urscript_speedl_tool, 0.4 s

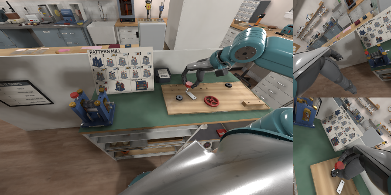R 203 300 360, 1 100 0, -60 1 80, 25, tips 15 27 124, 24 66 125, 7 66 125. L -375 57 110, 0 100 0, 50 0 -87, 96, tips 15 12 123, 21 -106 124, 4 -106 125. Base. Head -30 48. Camera 1380, 0 74 67, 100 0 0

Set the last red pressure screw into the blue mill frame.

speedl(in_tool([0.242, 0.162, -0.035, -0.01, -0.01, -0.82]), a=5) # right
rq_move(229) # right
set_thumb([-0.002, 0.001, 0.000]) # right
set_index([0.000, 0.000, 0.000]) # right
set_middle([0.000, 0.000, 0.000]) # right
speedl(in_tool([0.000, 0.000, 0.000, 0.00, 0.00, 0.00]), a=5) # left
rq_move(0) # left
set_thumb([0.000, 0.000, 0.000]) # left
set_index([0.000, 0.000, 0.000]) # left
set_middle([0.000, 0.000, 0.000]) # left
set_base([0.000, 0.000, 0.000])
set_head([0.00, 0.00])
